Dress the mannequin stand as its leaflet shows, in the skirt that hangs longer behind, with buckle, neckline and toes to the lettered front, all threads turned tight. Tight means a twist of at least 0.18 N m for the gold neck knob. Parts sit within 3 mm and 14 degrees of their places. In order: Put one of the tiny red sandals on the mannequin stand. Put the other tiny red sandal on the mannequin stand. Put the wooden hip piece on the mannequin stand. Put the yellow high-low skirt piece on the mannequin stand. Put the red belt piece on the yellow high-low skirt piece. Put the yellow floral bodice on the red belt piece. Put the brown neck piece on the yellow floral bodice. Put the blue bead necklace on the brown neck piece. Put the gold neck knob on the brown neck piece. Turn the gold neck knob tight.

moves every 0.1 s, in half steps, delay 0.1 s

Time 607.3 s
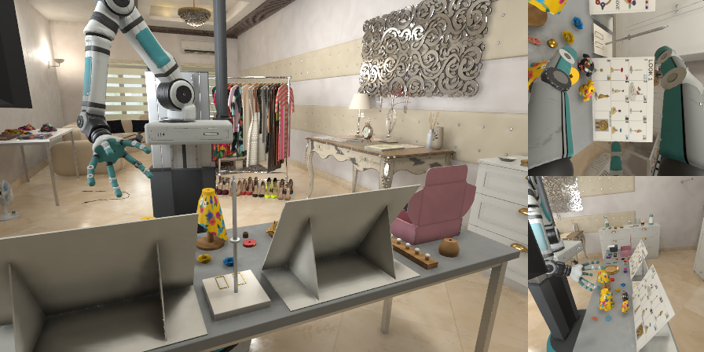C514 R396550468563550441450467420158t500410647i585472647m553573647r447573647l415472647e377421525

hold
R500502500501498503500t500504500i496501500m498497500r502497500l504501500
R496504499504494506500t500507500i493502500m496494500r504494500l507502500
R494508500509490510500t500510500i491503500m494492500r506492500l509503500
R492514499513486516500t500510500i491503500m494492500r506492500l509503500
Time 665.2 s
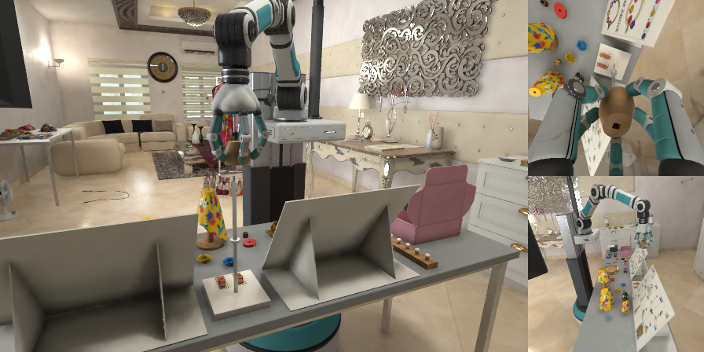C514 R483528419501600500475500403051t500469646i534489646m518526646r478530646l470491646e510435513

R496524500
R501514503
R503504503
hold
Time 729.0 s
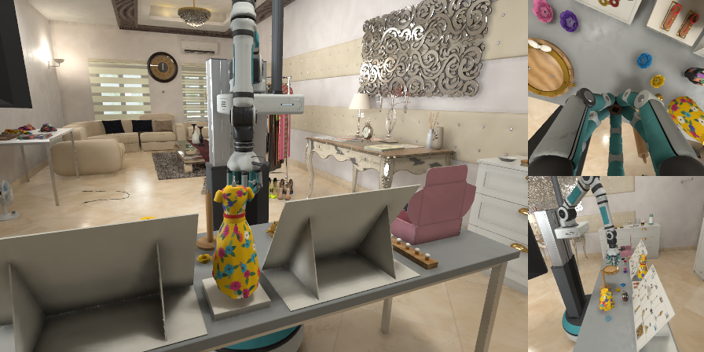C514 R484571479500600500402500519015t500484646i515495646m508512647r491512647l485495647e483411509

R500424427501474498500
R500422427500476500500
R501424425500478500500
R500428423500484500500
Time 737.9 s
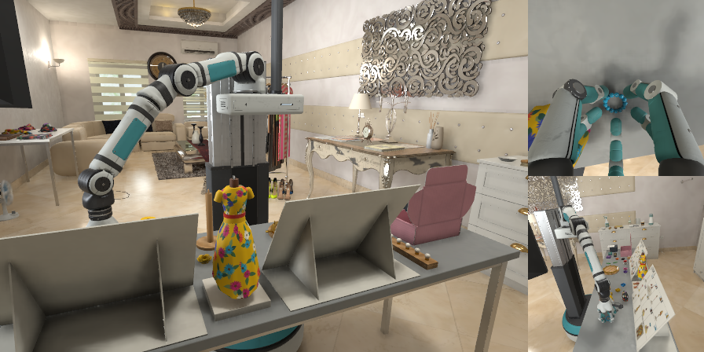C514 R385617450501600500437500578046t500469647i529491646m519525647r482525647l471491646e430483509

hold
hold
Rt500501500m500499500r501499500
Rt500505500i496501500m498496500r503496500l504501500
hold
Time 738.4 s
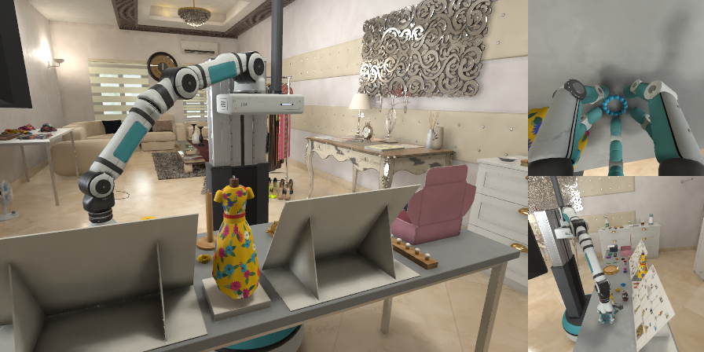C514 R385618450500600500437500578045t500470646i529491646m518525646r482525646l471491646e430486510

Rt500505500m497496500r503496500l504501500
Rt500505500i496501500m497497500r503496500l504501500
Rt500505500i496501500m497497500r503496500l504501500
R503504503t500499500i496502500m497496500r500500499l502501500
Rt500502499i499501500m499498499r501498499
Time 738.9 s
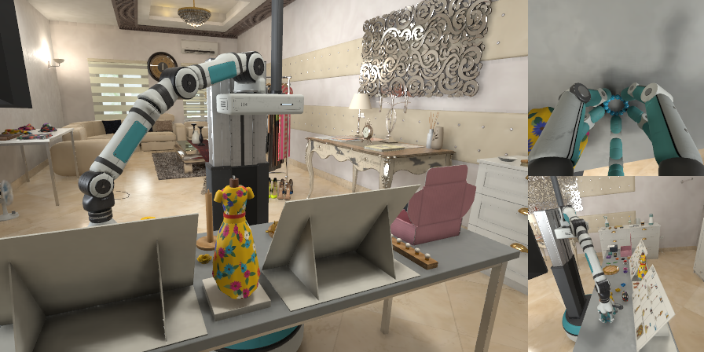C514 R385618450500600500437500578035t500475647i524492647m515521647r485521647l476492647e430486510

Rt500505498i496501498m497496498r504495498l505502498
R503504503i497501498
Rl505501498
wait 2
R503496503
R503488503
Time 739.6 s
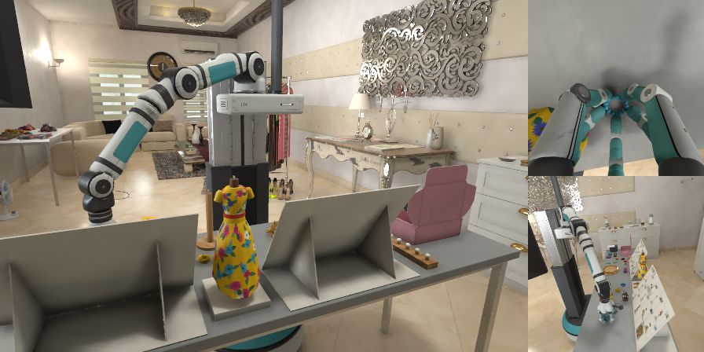C514 R385618450500600500437500578034t500476647i523492646m515520647r485521647l476492647e430486510

R501478503
R501468503
R502450501
R505430498499496502500
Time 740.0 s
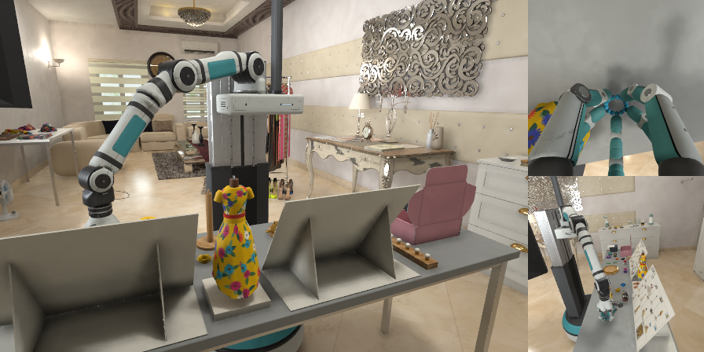C514 R385613450500600500437500578034t500476647i523492646m515520647r485521647l476492647e429480509

R522416487500486500500
R543410478500476500500
R555412470500470500500
R558414467501468498500
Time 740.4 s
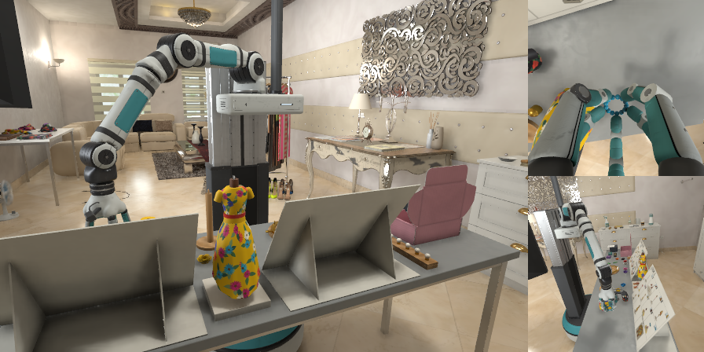C514 R392595446499600499428500569034t500476647i523492646m515520647r485521647l476492647e431462506

R558416467501466498500
R558416467500466500500m497496498r502494498
R560418468500466500500
R561418466501466498500
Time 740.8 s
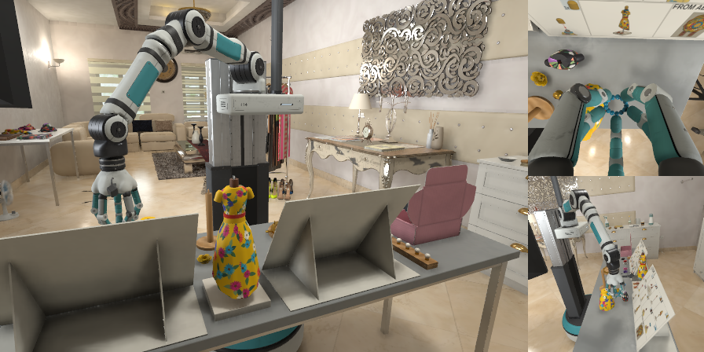C514 R404577438499600499413500548034t500476647i523492646m515520647r485521647l476492647e439446504

R562418466503466499500
R565420470500464500500
R571426472500464500500
R577430474501466498500t500504498r504495497
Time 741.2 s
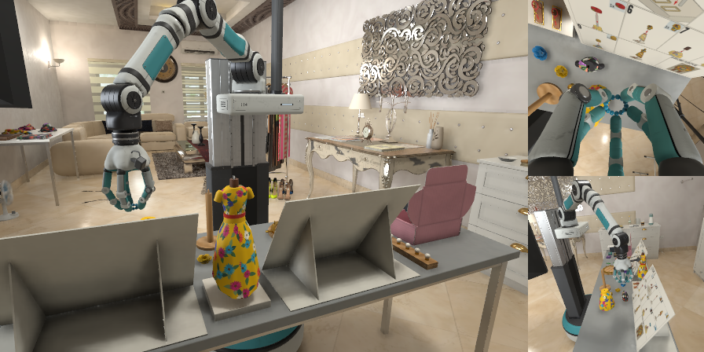C514 R418560431500600499403500523034t500476647i523492646m515520647r485520647l476492647e449434504

R582434476501464498500
R586438478500464500500
R589444481500464500500
R592450484501464498500
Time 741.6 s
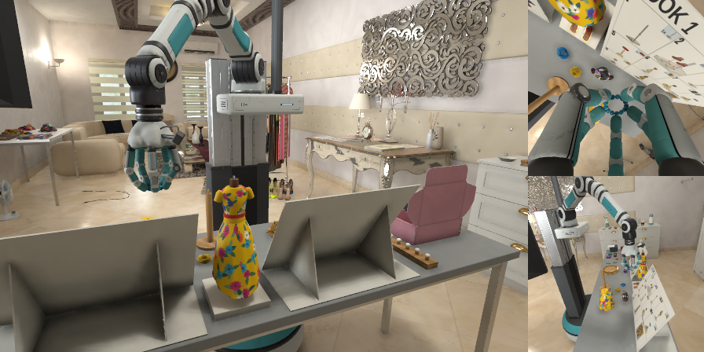C514 R437546425500600500400500496034t500476647i523492646m515520647r485520647l476492647e459424504

R595456488501464498500
R599460489500464500500
R601460490500464500500
R600462492500464500500
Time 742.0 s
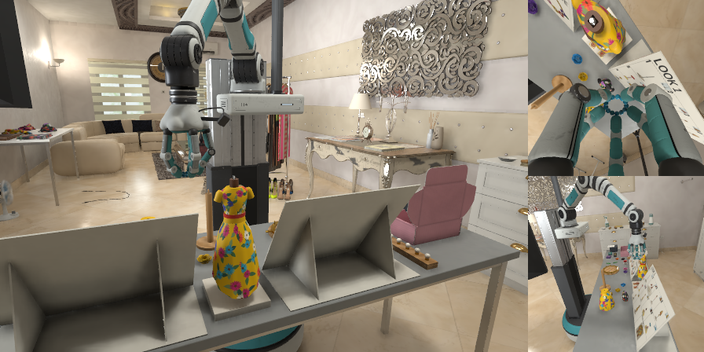C514 R458537421500600500405500469034t500476647i523492646m515520647r485520647l476492647e469418506

R596464490501466498500
R589470492501468498500
R567486494500476500500
R544504498500484500500
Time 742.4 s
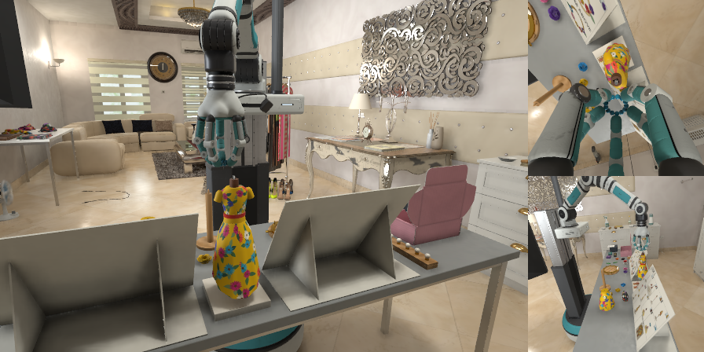C514 R478530419500600500416500446034t500476647i523492646m515520647r485520647l476492647e479415507

R520518499501492498500
R504524500
R499516502
R499504504498500499500
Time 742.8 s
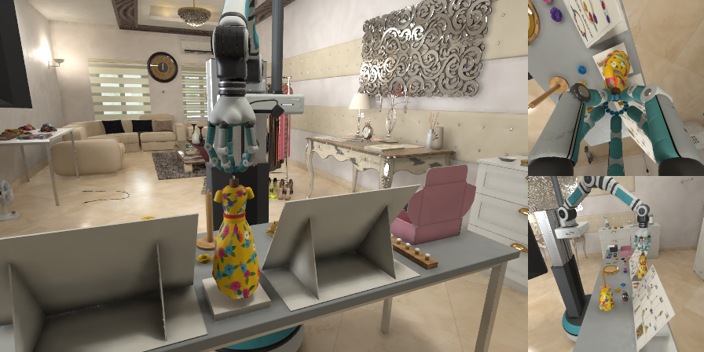C514 R482534419500600501419500442034t500476647i523492646m515520647r485520647l476492647e482417505

hold
hold
R499506502
R499516502
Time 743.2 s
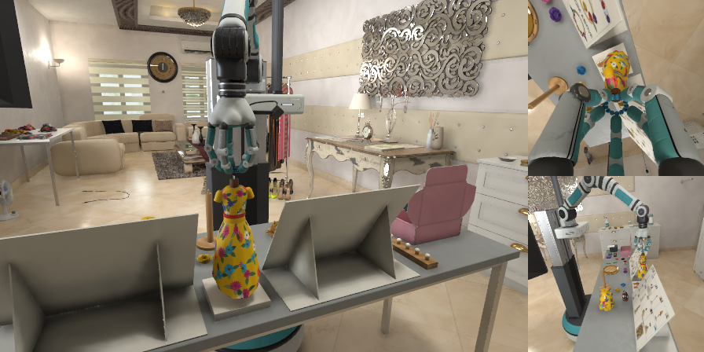C514 R482535419500600500419500441034t500476647i523492646m515520647r485520647l476492647e482417505

R499520502
R499518502
R501518503
R501518503
